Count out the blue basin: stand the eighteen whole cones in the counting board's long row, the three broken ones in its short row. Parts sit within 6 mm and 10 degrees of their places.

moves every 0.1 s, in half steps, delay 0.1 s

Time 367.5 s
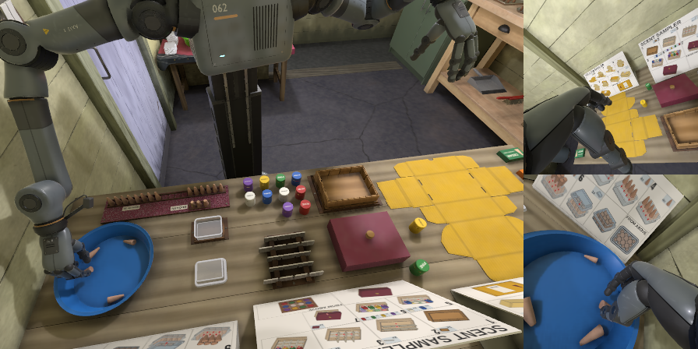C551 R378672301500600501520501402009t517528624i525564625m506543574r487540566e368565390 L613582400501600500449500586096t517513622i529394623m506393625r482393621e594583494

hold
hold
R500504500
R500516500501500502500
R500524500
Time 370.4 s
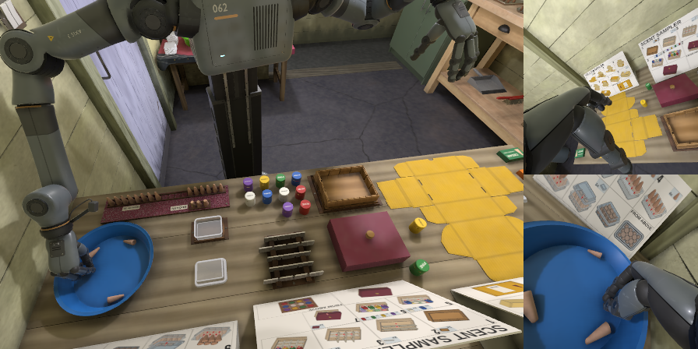C551 R378677301499600502520502402000t516540623i524551625m506543572r487541563e369569389 L613582400500600500449500586096t517513622i529394623m506393625r482393621e594583494

R498466501t500489500i501512500
R498462501r500500502
R501480502
hold
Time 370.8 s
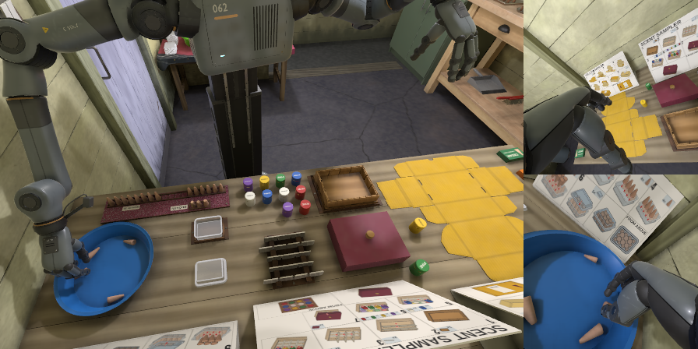C551 R378671301499600501520502402007t517530623i525563625m506543574r487540566e368564389 L613582400500600500449500586096t517513622i529394623m506393625r482393621e594583494

hold
hold
hold
hold
R494498496500490500500
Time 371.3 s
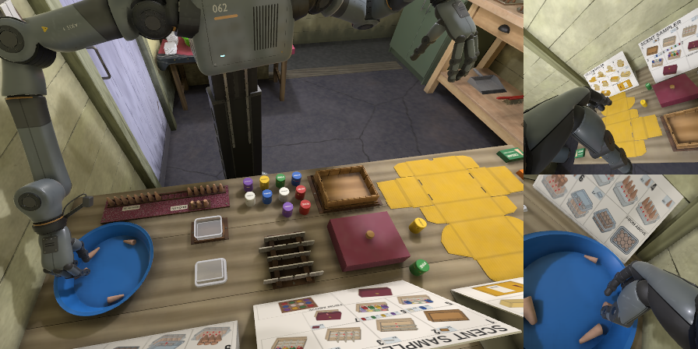C551 R378671301499600502520502402008t516529623i525564625m506543574r487540567e368563389 L613582400501600500449500586096t517513622i529394623m506393625r482393621e594583494

R487498494500480500500
R486504492500478500500
R489510493500484500500
R494506496499492498500
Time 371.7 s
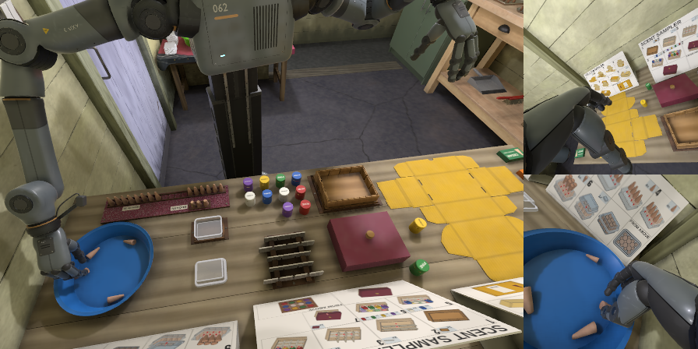C551 R376671301499600502531502405008t516529623i525564625m506543574r487540567e368565388 L613582400500600500449500586096t517513622i529394623m506393625r482393621e594583494

hold
hold
hold
hold
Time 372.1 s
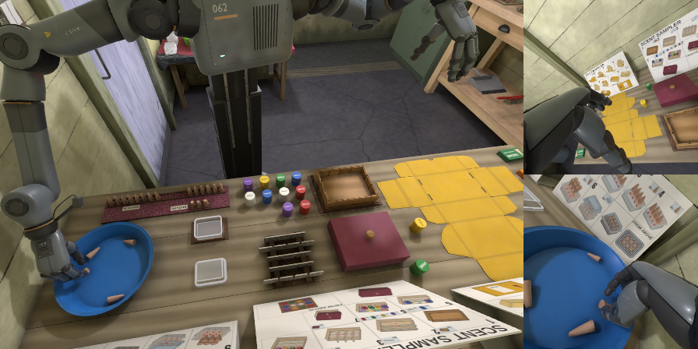C551 R375672300500600501535501406008t516529623i525564625m506543574r487540567e369566388 L613582400500600500449500586096t517513622i529394623m506393625r482393621e594583494

hold
R499508498
R499522498499498503500
R499526498499496503500
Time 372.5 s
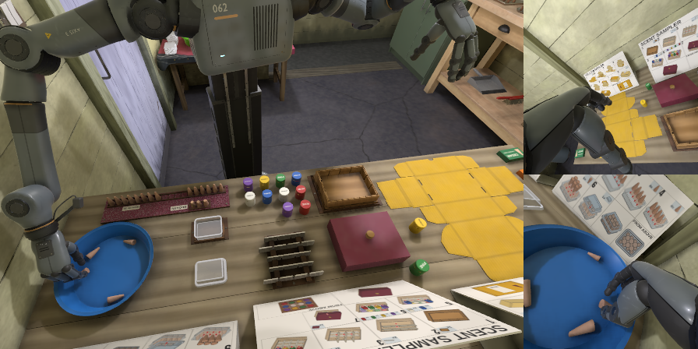C551 R375673300499600501535501406008t516529623i525564625m506543574r487540567e369567387 L613582400500600500449500586096t517513622i529394623m506393625r482393621e594583494

R500522500
R500514500
hold
hold
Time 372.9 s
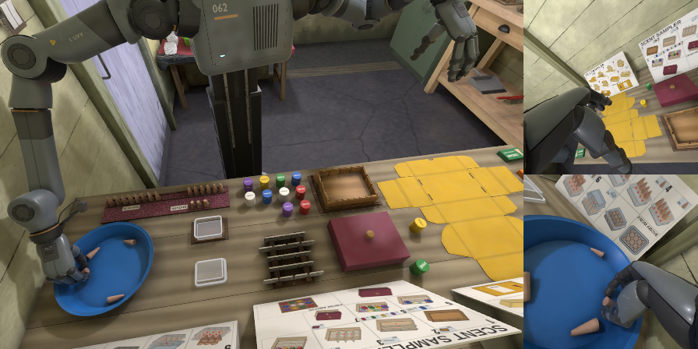C551 R375677300499600501536501407008t516529623i525563624m506543574r487540567e370571387 L613582400500600500449500586096t517513622i529394623m506393625r482393621e594583494

Ri500501500
hold
Rt501505500i500497500
hold
Rt500505500
Rt500501500i500499500
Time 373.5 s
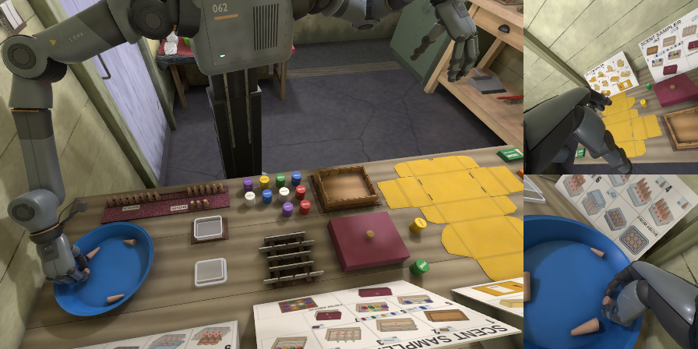C551 R375677300499600501536501407005t517532624i525562625m506543574r487540567e370571387 L613582400500600500449500586096t517513622i529394623m506393625r482393621e594583494

Rt500502499i500497499m500500499r500500499
Rm500500497r500500497
Rt501504499i500496499
R500502500m500500497r500500497
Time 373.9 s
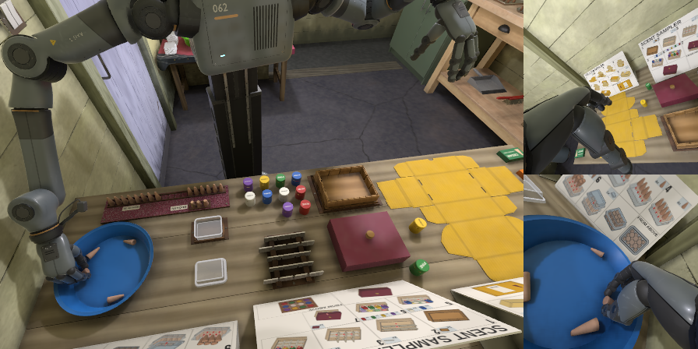C551 R375677300499600501536501407004t517532623i525562625m506543573r487541565e370571387 L613582400500600500449500586096t517513622i529394623m506393625r482393621e594583494

hold
hold
R500496500
R500492500
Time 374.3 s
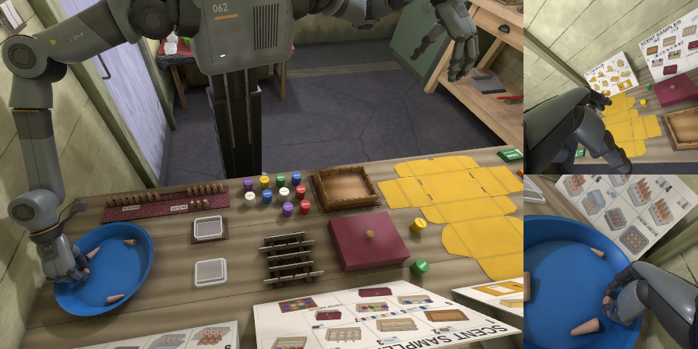C551 R375677300498600501536501407003t517533623i525562625m506543570r487541563e370571387 L613582400500600500449500586096t517513622i529394623m506393625r482393621e594583494

R500478500
R501464504500502500500
R508446514500504500500
R520436529500508500500
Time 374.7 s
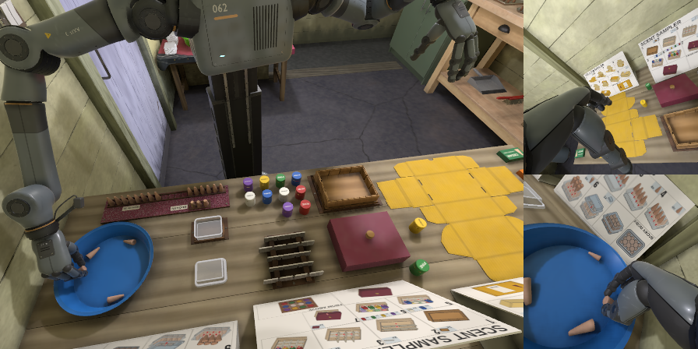C551 R376671300498600501535501406003t517533623i525562625m506543570r487541562e369567388 L613582400501600500449500586096t517513622i529394623m506393625r482393621e594583494

R536452549502514499500
R550474564501518497500
R558486574499520498500
R564492585500524500500
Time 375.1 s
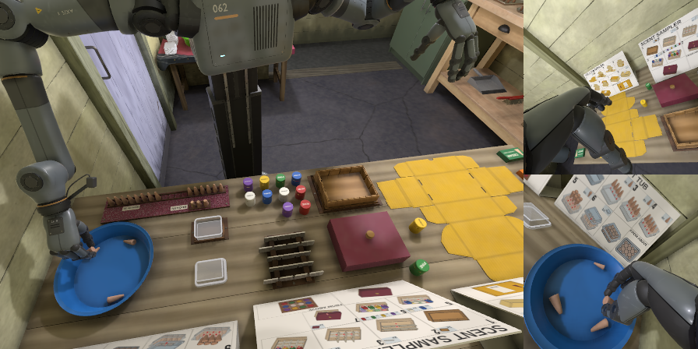C551 R385662312499600501525501403003t517533623i525562625m506543570r487541562e365555396 L613582400500600500449500586096t517513622i529394623m506393625r482393621e594583494

R572496595500528500500
R576500598500528500500e491516567
R574506594500528500500
R573522590502526499500
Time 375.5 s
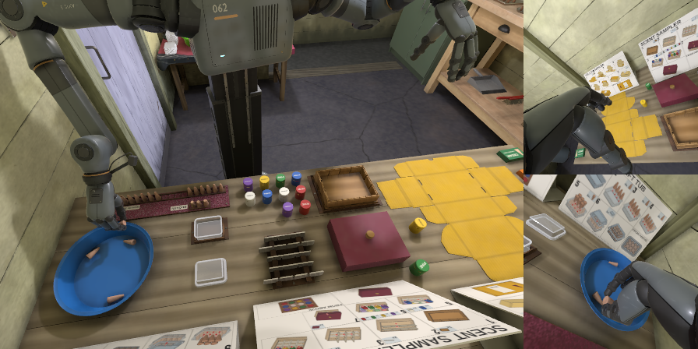C551 R401662332499600501505501400003t517533623i525562625m506543570r487541562e363556412 L613582400501600500449500586096t517513622i529394623m506393625r482393621e594583494

R561540577502522499500
R543554552499516498500
R527558531499510498500e517566523
R512548515e513542506
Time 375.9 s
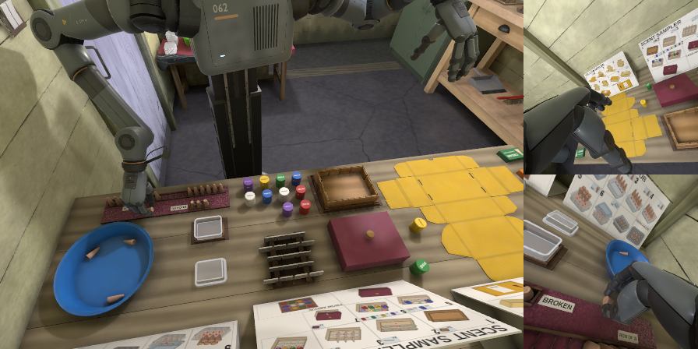C551 R413672347500600501489501401003t517533623i525562625m506543570r487540562e365570424 L613582400500600500449500586096t517513622i529394623m506393625r482393621e594583494

R504530505e507524502
R500514500e503510501
Re501502497
hold
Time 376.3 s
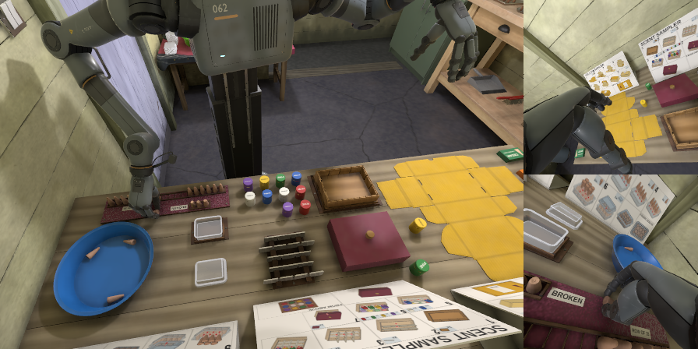C551 R413677348500600501489501401003t517533623i525562625m506543570r487540562e366577425 L613582400500600500449500586096t517513622i529394623m506393625r482393621e594583494

hold
Rt501502500i500498500
Rt500501500i500499500
Rt500499500i500501500
Rt500498500i500502500
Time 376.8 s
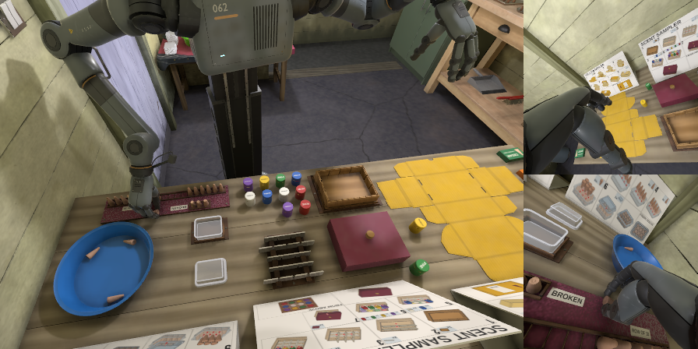C551 R413677348500600501489501401004t517532624i525562625m506543570r487540562e366576425 L613582400500600500449500586096t517513622i529394623m506393625r482393621e594583494

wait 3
Rt500499500
hold
hold
R490502497515504488500
